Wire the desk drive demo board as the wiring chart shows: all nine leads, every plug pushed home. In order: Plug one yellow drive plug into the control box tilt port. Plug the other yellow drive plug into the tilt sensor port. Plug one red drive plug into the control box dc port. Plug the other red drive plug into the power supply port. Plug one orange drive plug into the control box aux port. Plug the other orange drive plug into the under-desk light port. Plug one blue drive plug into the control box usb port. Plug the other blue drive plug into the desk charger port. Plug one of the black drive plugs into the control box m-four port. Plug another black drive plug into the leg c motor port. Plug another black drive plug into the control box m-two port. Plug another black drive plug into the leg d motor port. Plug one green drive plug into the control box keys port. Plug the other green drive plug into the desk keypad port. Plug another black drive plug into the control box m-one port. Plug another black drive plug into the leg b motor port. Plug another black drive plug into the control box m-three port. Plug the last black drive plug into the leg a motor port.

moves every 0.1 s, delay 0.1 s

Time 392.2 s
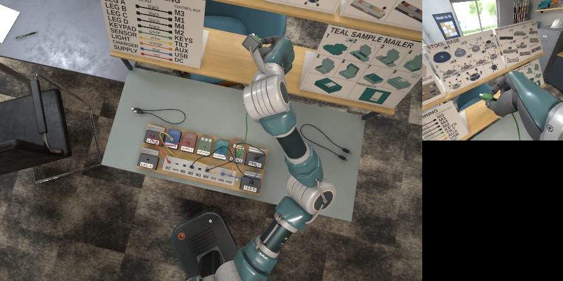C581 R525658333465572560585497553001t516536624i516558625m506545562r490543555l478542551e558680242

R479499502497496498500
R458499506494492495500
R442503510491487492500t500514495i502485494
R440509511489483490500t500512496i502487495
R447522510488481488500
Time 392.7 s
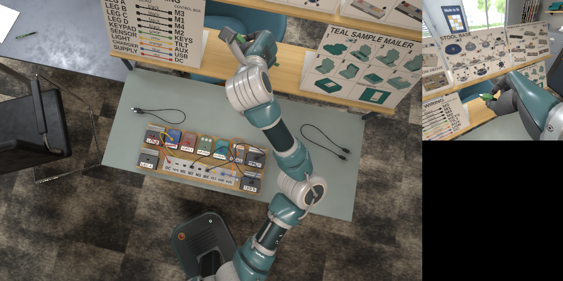C581 R511658335464578551579496562001t516536624i516558625m506545562r490543555l478542551e549676246

R457535508489480487500t501514495i503485494
R470546507490479485500t501517494i503483493
R480554506490479484500t502520493i504480492
R487558505492480485500t502522491i504478490
R491560505494482486500t502514495i499484493
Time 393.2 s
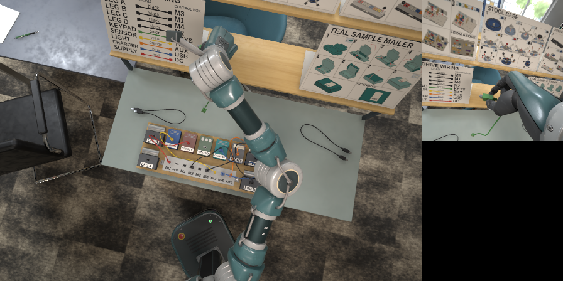C581 R491679340473594520550496586000t516536624i520557626m506545562r490543555l478542551e536677252

R496560504496486488500t506515494i496483492
R499560504497490491500t508512496i501488495
R501558504499494496500
R500555501t504514496i500489496
R494550488499500498500t502515495i501487495
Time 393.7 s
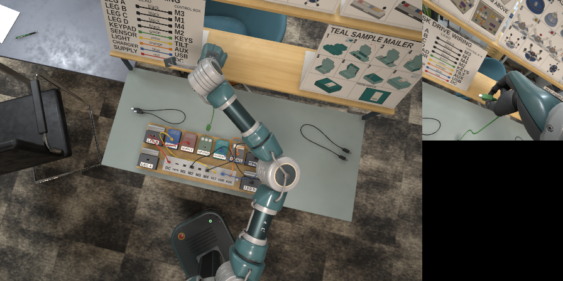C581 R489707343488599508529495596001t516535624i518557625m506545562r490543555l478542551e540690254

R486545474499500496500t501514496i501488496
R479540462498500492500t501513496
R476538456497500489500t501516495i502485494
R473534452497499486500t502518493i503481492
R472531450496499484500t502521492i503479491
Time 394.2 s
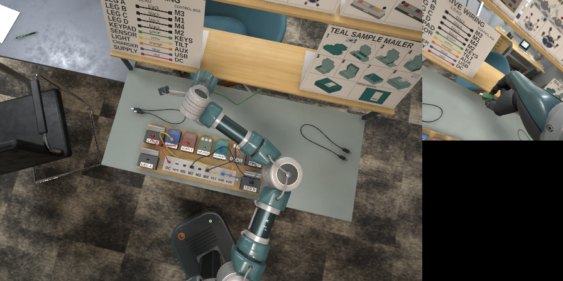C581 R483734330498600506527495596001t517536624i516558625m506545562r490543555l478542551e544698254

R472529449495499482500t503524490i504477489
R471529449495499481500t503526488i501473486
R471529449496499481500t506527488i499472485e459501511
R471529448496499481500t508527488i504473486e454492509
R471529448496499480500e443485507
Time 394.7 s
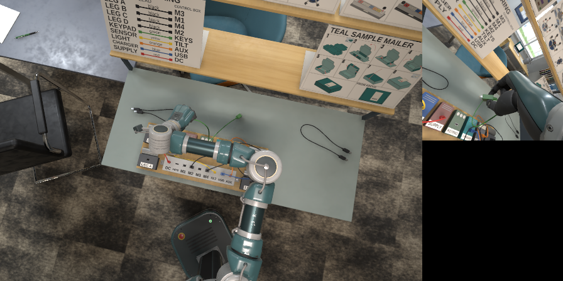C581 R469751304529596499523494597000t514536624i517557625m506545562r490543555l478542551e530700259

R471529449496500480500t506528487i505474487e435481503
R472532451496500481500e429480497
R475536454496499483500e427488491
R480544461497499484500e437511490
R484552470498500486500t501527488e448533490
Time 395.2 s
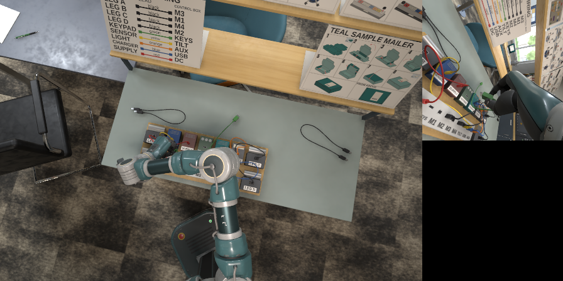C581 R457765281557582494520493598000t519536624i516557625m506545562r490543555l478542551e496692259

R491559482498500489500t500524490i504476489e460545491
R495559491498500492500t501526489i505475488e473550490
R498551496t501528488i505473487e485544492
R499540497
R500523498
